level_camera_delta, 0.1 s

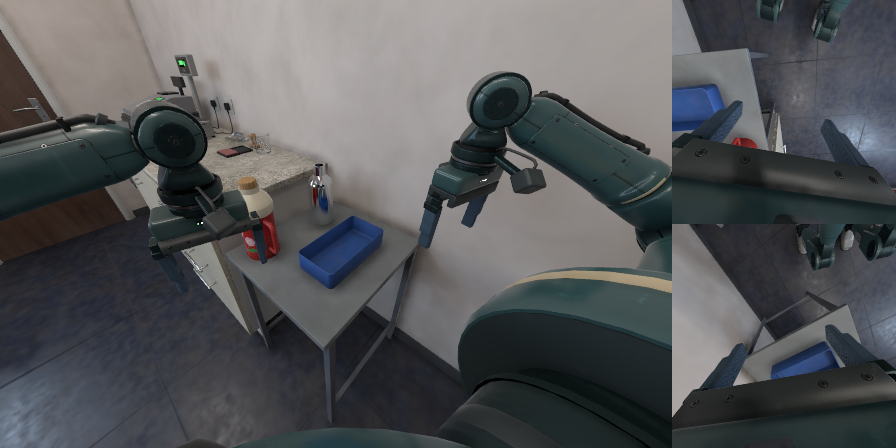R 206 247 328, 0 100 0, -86 0 -50, 110. L -181 271 255, 0 100 0, -86 0 -50, 110. Base. Head -30 36. Camera 559, 0 58 81, 100 0 0

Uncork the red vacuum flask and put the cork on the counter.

R500500500500500500500 L500500500 B519531446
